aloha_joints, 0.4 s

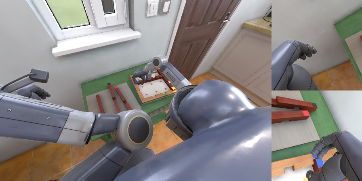R joints 81 55 -73 95 71 -73 -29, 474 -351 846, 1 -2 -100, 85 53 -1, 33, tips 15 23 125, 24 71 126, 7 71 125, -9 40 66, -21 39 60. L joints -71 88 54 119 -79 -97 -42, 419 118 1061, 0 0 -100, -100 0 0, 96, tips 15 12 123, 21 -106 124, 4 -106 125, -13 -107 122, -28 -104 102. Torso joints 516. Base. Camera 93 -46 1370, 50 -36 -79, -58 -81 0
[-1.241, 1.529, 0.934, 2.074, -1.376, -1.691, -0.733, 1.00, 0.015, 0.012, 0.123, 0.021, -0.106, 0.124, 0.004, -0.106, 0.125, -0.013, -0.107, 0.122, -0.028, -0.104, 0.102, 1.413, 0.955, -1.279, 1.662, 1.235, -1.283, -0.503, 0.34, 0.015, 0.023, 0.125, 0.024, 0.071, 0.126, 0.007, 0.071, 0.125, -0.009, 0.040, 0.066, -0.021, 0.039, 0.060, 0.516, 0.000, 0.000, 0.000]

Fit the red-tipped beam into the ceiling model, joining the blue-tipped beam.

[-1.241, 1.528, 0.935, 2.074, -1.374, -1.690, -0.733, 1.00, 0.015, 0.012, 0.123, 0.021, -0.106, 0.124, 0.004, -0.106, 0.125, -0.013, -0.107, 0.122, -0.028, -0.104, 0.102, 1.213, 0.991, -1.300, 1.606, 1.460, -1.382, -0.856, 0.34, 0.015, 0.023, 0.125, 0.024, 0.071, 0.126, 0.007, 0.071, 0.125, -0.010, 0.041, 0.065, -0.021, 0.039, 0.060, 0.516, 0.000, 0.000, 0.000]
